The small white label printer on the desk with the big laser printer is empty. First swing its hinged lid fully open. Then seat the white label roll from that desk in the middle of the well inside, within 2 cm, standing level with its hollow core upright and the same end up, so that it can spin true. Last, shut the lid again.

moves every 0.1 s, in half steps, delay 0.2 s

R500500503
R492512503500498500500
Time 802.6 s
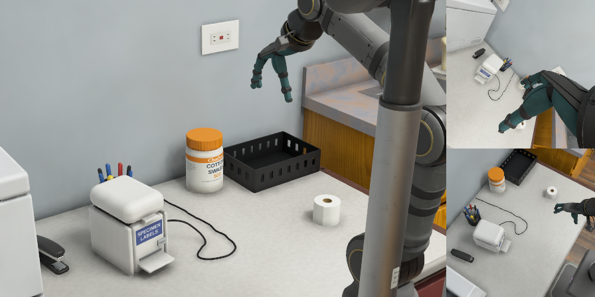C524 R527610556500600500442500582080t513490603i518589604m503590605e583600478

R480532507502496499500
R463560510503494500500
R448586517506492501500
R439606518507490502500
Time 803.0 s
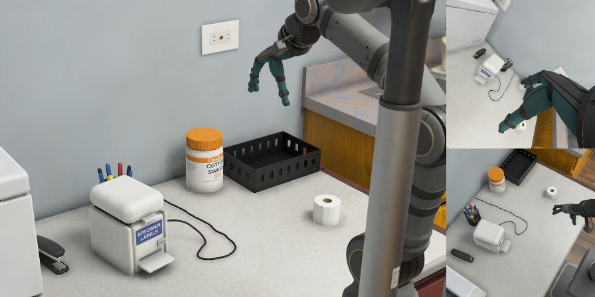C524 R525614556500600501441500581080t513490603i518589604m503590605e583600478

R434614519511488504500
R433618520513488508500
R434618522516488511500
R437620522515490514500
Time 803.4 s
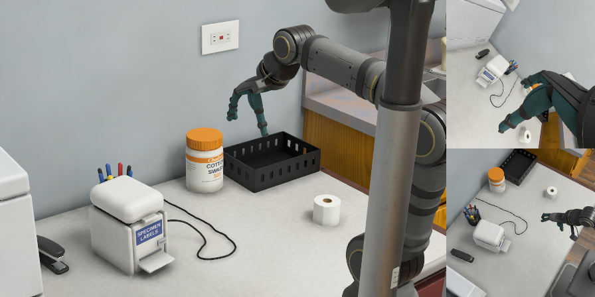C524 R514632560498600505436495577080t513490603i518589604m503590605e582600479

R438620524518490517500
R440620523519490518500
R441620524523490520500
R442622526522492523500
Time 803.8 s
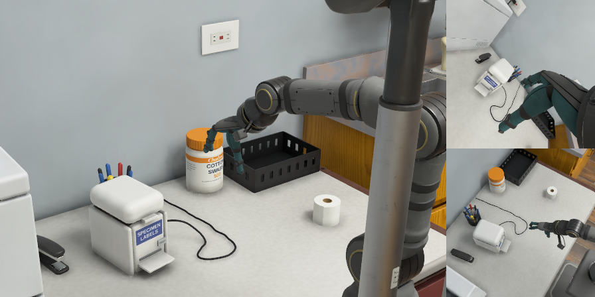C524 R503652564490598514433483572080t513490603i518589604m503590605e580599482

R443622527524494525500
R443622527525494526500
R443622527525494526500
R443624527526492528500
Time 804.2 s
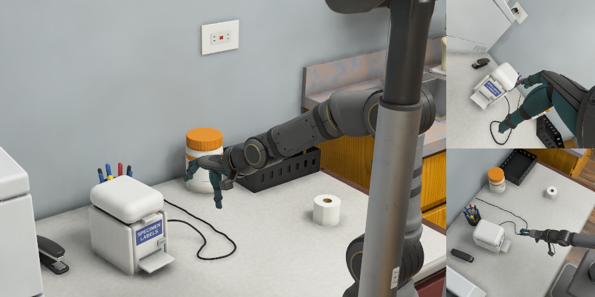C524 R492674568476594526433465565080t513490603i518589604m503590605e572598492

R444624529525494531500
R446624528527494533500
R449620528528494534500
R458608524525496531500
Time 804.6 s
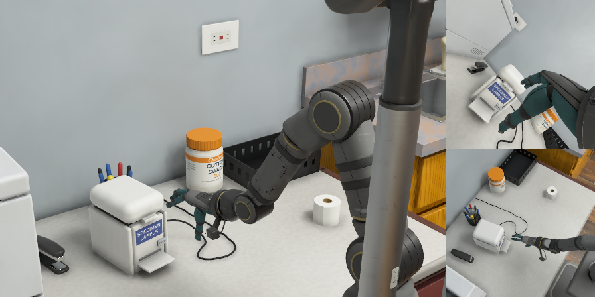C524 R481695574460583538438445556080t513490603i518589604m503590605e553603510

R467586519520498527500
R480556513513498518500
R489528506
hold
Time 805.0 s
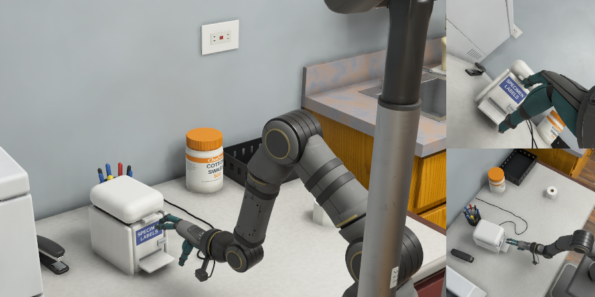C524 R474712578446569548448428546080t513490603i518589604m503590605e535623527

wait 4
R501498502
hold
hold
R501498504
R492498513
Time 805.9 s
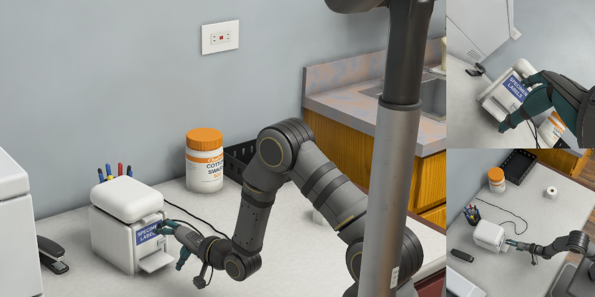C524 R473714578444567549449426544080t513490603i518589604m503590605e533628530

R484494522
R481488524
R483478520
R490466513
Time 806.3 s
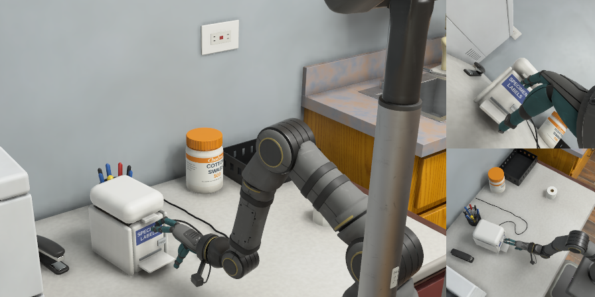C524 R470713581444567549449426544080t513490603i518589604m503590605e532628530

R493454508
R495444506
R492432509m500504499
R485418516
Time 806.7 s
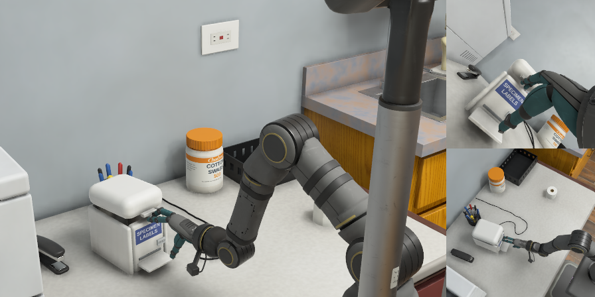C524 R469706583444567549450426544080t513490603i518589604m503587606e535624528

R478406524500502500500m500504499
R468400534m500504500
R460402540
R451408549499500498500
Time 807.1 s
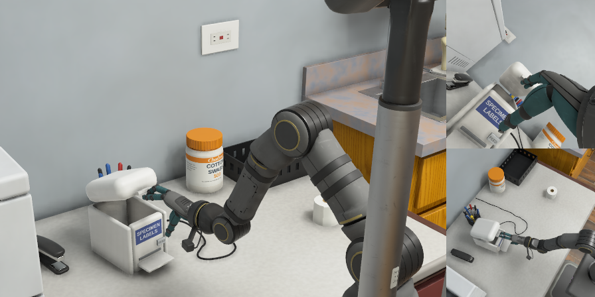C524 R466693585444567549450426544080t513490603i518589604m503589605e539618524

R445416556
R438426564499502498500m500501499
R433438570499502498500
R429450573
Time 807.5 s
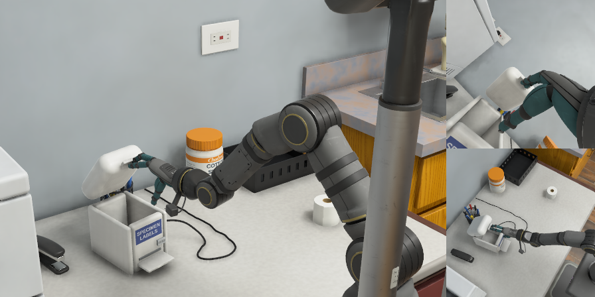C524 R456676595445568549449427545080t513490603i518589604m503591605e541614522

R431464571497500500500
R438478564m500501500
R447488557
R457496547500502500500
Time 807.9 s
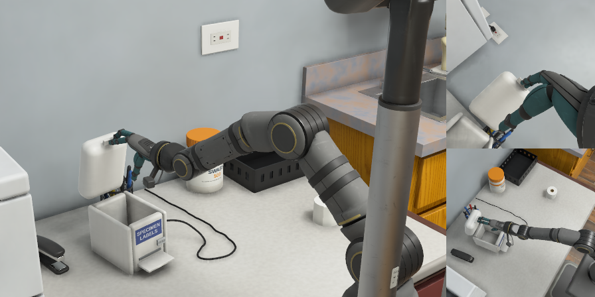C524 R445669606446569548449428546080t513490603i518589604m503591605e537619525

R464500539
R473504530m501500500
R478504524
R486502515m500499500
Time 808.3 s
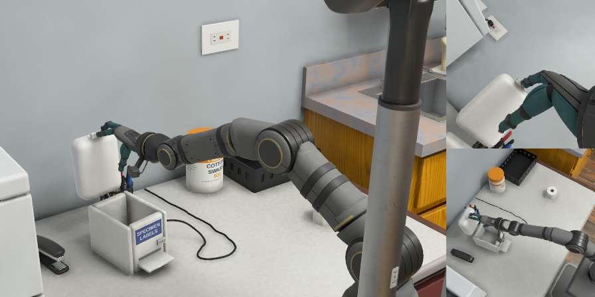C524 R437668614447570548449428547080t513490603i518589604m503591605e532629530

hold
hold
R503500500
hold
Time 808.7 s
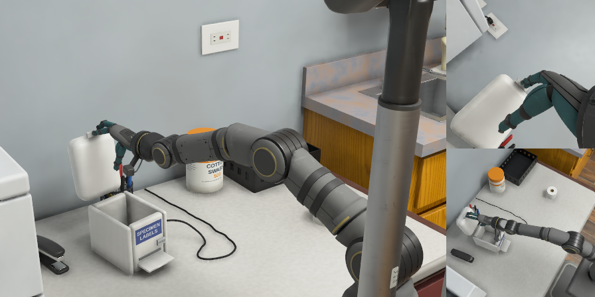C524 R434669616447569548449428547080t513490603i518589604m504590605e530634532

R507500502
R525502506498504497500
R548504511496508495500
R583506518492514493500
R611510525490518490500
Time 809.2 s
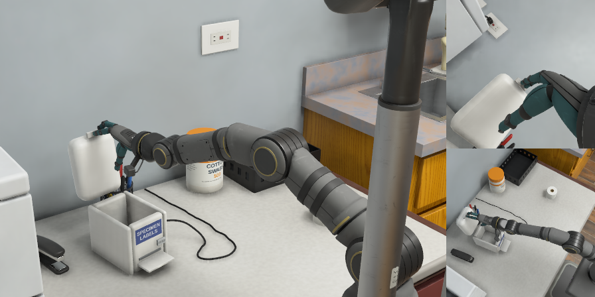C524 R435669617447570549449428547080t513490603i518589604m504590605e531634532

R629514529487522490500
R634514530486524488500
R635516531486524488500
R635514531484524489500
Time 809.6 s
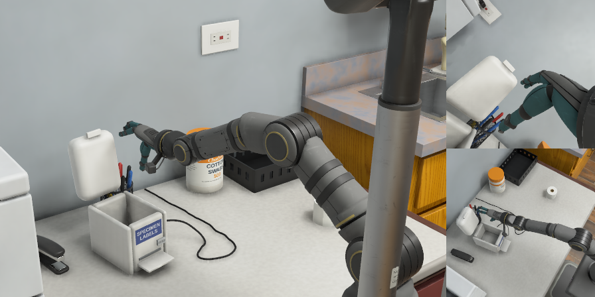C524 R452671621456574550450433556080t513490603i518589604m504590605e537624530

R635516531484524489500
R635516531484524489500
R633516531486524491500
R633516531484524492500
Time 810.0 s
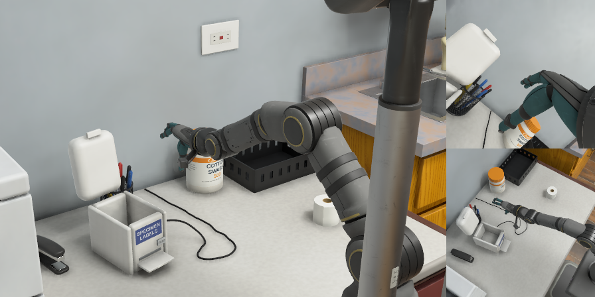C524 R476674626468581549456442568080t513490603i518589604m504590605e544617529

R634516533484526492500
R634516533484526492500
R634516533484526492500
R634514533484526495500
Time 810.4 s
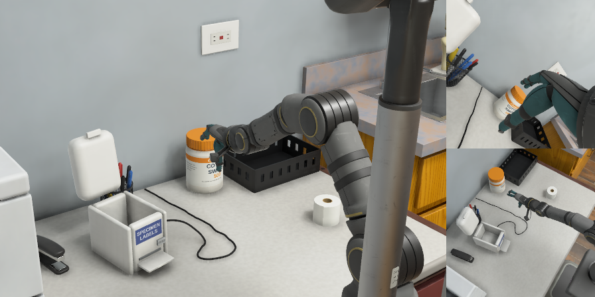C524 R500677631479587545464450579080t513490603i518589604m504590605e551613528

R634516533484528495500
R634518533482528496500
R633522531482528496500
R633526531483528498500
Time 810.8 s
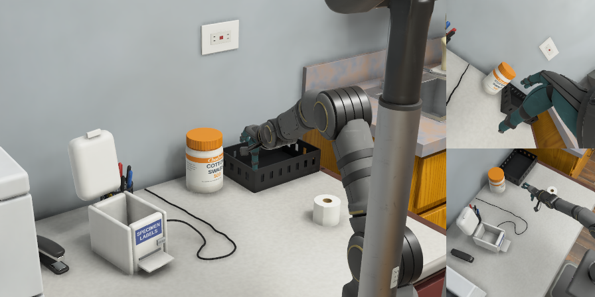C524 R527681638490592538477461589080t513490603i518589604m504590605e559612530

R631534532483528498500
R628542532483526498500
R623556531482526499500
R615570527482524499500
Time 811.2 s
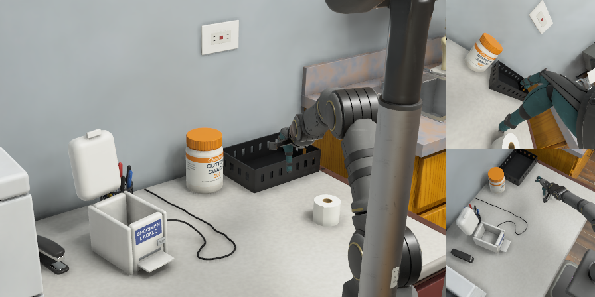C524 R550686643497596529492471595080t513490603i518589604m504590605e565615536

R597588523483522500500
R579598519486518501500
R550592513490512500500
R528576507494506499500
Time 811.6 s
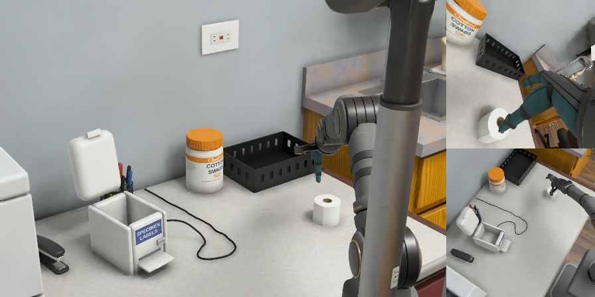C524 R568697647501598519505481598080t513490603i518589604m504590605e569621542

R510546503497502500500
R503520500
hold
hold
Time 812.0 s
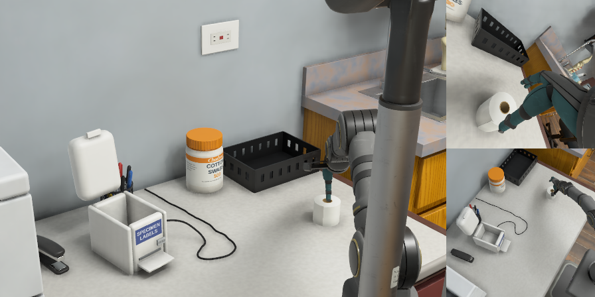C524 R575711649501599514510486599080t513490603i518589604m504590605e570630548

hold
hold
R500522500
R499546498
R500564497
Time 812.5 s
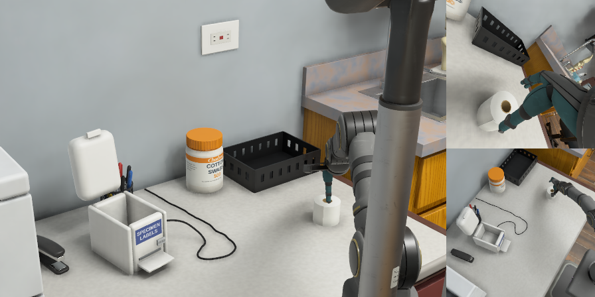C524 R575712649501599514510486599080t513490603i518589604m504590605e570630548

R500562500
R500542500
R500520500
hold
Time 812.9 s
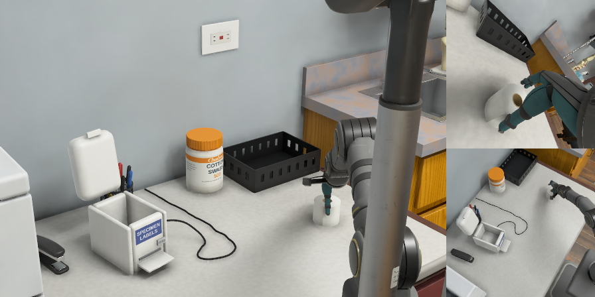C524 R575723648501599514510486599080t513490603i518589604m504590605e570636551

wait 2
Rt500502501i500498501m500497500
Rt500508501i500492501m500491500
Rt500512501i500489501m500487500
Rt500512501i500488500m500487500
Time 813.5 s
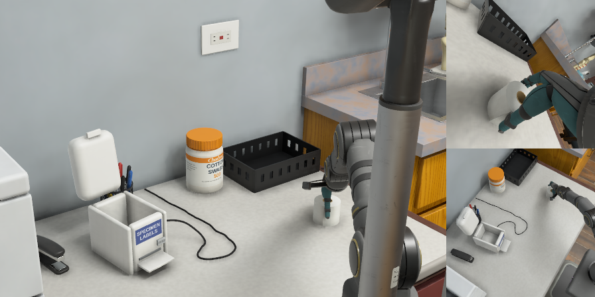C524 R575723648501599514510486599080t513490603i518589604m504589605e570636551

Rt500503502i500499501m500501501
Rt500509502i499496502m500500501
Rt500514501i499491502m500498500
Rt500514502i499488502
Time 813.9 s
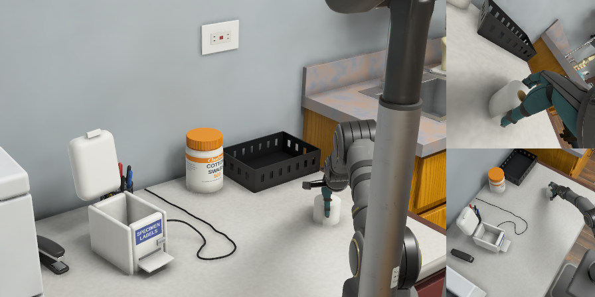C524 R575723648501599514510486599069t513498606i518580605m504579605e570636551

R500496500t500514501i500485500m500494499
R500476500500502500500t501514501
R500450500i500488500
R498410501500504500500
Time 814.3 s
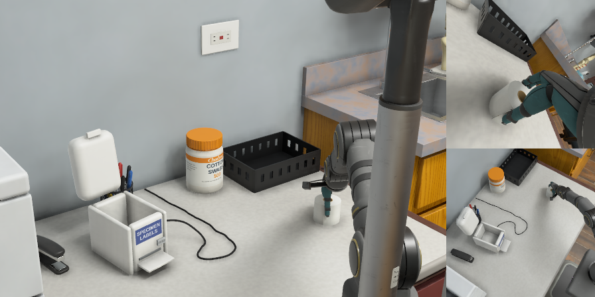C524 R575723648501599514510486599065t512501606i518579606m503578605e570636551

R500384500t501516500i499489500m500495500
R493366498500504500500
R481364494
R455374486500496500500
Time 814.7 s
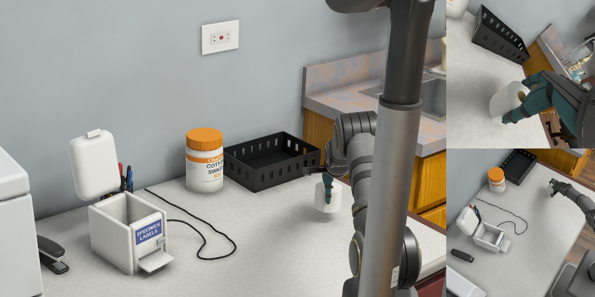C524 R575707648501599514512486598062t512501606i518576606m503577605e569627546

R430390477499490498500
R403422467499484498500
R385450463499478498500
R373476460498474501500
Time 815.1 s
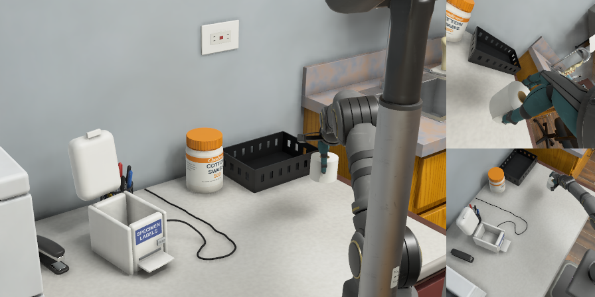C524 R568688646501599514510486598062t513501606i518576606m503577605e566619540

R369490458498474501500
R368498456500474500500
R366498457500474500500
R366498457500472500500
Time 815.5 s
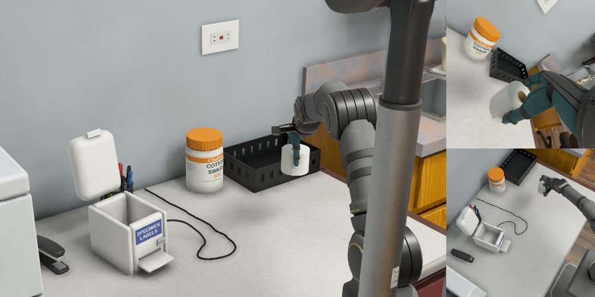C524 R544682638499599514494486599062t513501606i518576606m503577605e559613532

R368498456498472501500
R368500456498472501500
R368500456500474500500
R368500456500474500500
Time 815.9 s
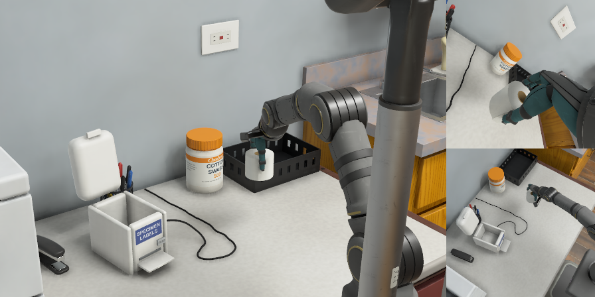C524 R521682630497599513478486597062t513501606i518576606m503577605e553613529

R368500456500472500500
R369498458500472503500
R369498458500472503500
R369498458501474502500
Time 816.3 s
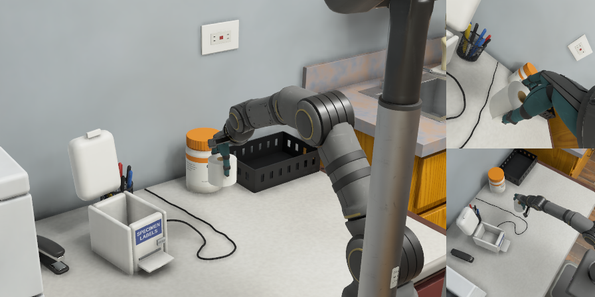C524 R500682624496599513465486593062t513501606i518576606m503577605e548614528

R368498456500474500500
R368498456500474500500
R369500458500472500500
R369502458501472502500
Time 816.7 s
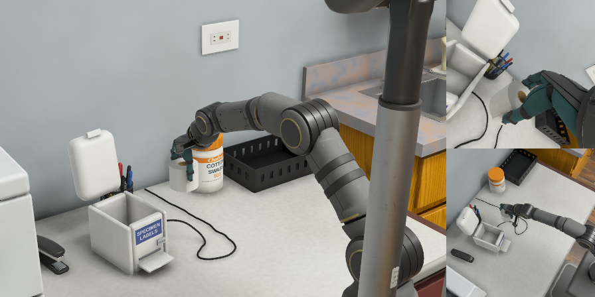C524 R477682616493599512450486585062t513501606i518576606m503577605e541619529

R377508459501474502500
R405520469501480502500
R438530481500488503500
R472526493500494503500
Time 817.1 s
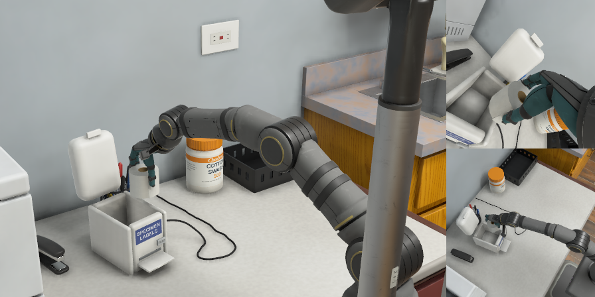C524 R454682608492599511436486576062t513501606i518576606m503577605e532629531

R490514497t500515500
hold
R502500499500500500500t501516500i499488500m500495501
hold
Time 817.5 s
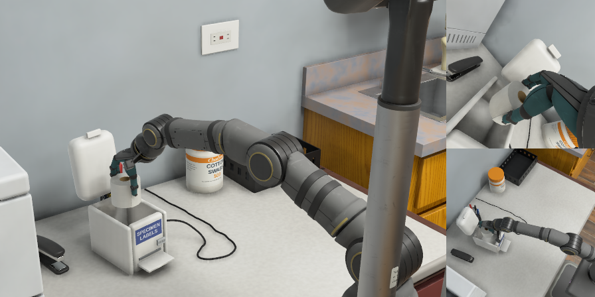C524 R445687605490599510432486572062t513501606i518576606m503576605e528636532

R501500502
R502516499
R502536499
R502564496
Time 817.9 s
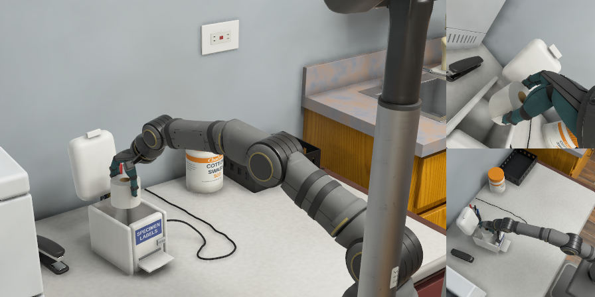C524 R445687605490599510432486572062t513501605i517576606m503576606e528636532

R502582499
R502594499
R503596500
R503580500
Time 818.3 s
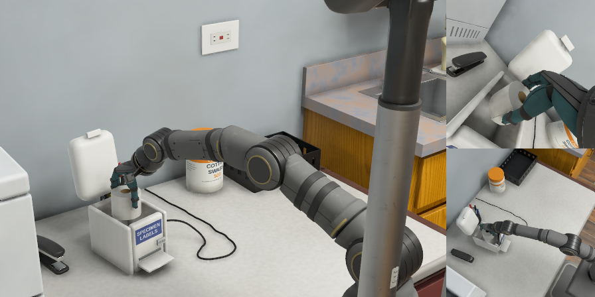C524 R445696605490599510432486572062t513501605i517575606m503576606e527638532

R501562502
R501544502
R503532500
R503516500
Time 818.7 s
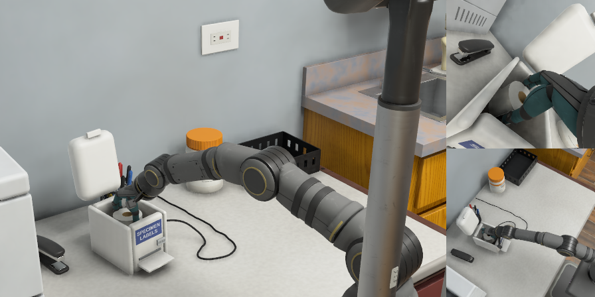C524 R445711605490599510432486572062t513501605i517575606m503576606e525645533

hold
R500500500
hold
hold
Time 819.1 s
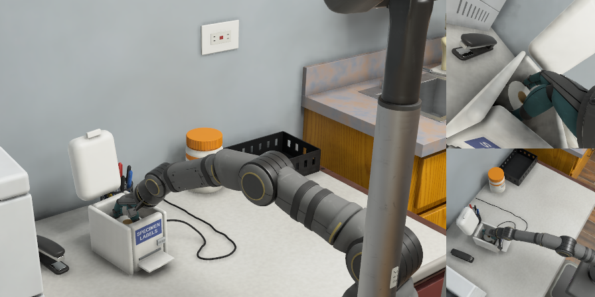C524 R445716605490599510432486572062t513501605i517575606m503576606e525647534

Rt500513500i500491500m501497500
R503496500t500504500i500497500m500499500
R503494500t500499500i500501500m500501500
R501490502i500502500m500502500
R501474502t500499501i500502500m500502500
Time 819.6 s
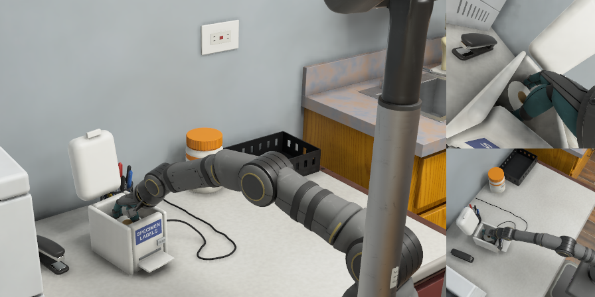C524 R445716605490599510432486572063t512500605i518576606m503576606e525647534

R500452500501500502500t500499500i500502500m500503500
R502418499504500502500t500495499i500506500m500506500
R500394500506500505500t500495499i500507500m500507500
R498382504513498510500t500495499m500506499
